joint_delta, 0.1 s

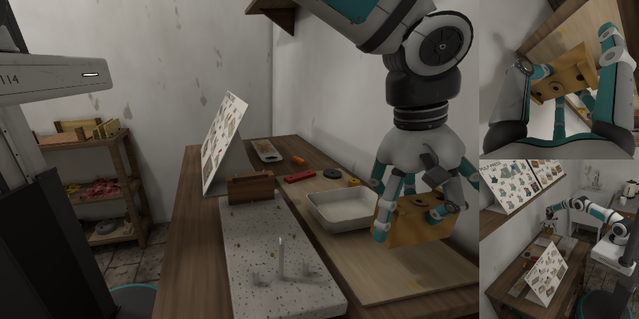R joints 5 75 48 3 44 -111, 826 -60 124, 22 1 -98, -24 97 -4, 42, tips 0 -30 146, 89 -29 145, 16 24 146, -16 24 146, -100 -32 140. Torso joints 840. Base. Camera 563 -387 361, -9 91 -40, 100 8 -6

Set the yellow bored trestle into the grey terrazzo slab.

R511397644507461477485t500524487i500500500m496480491r504479491l499500500 B500500500
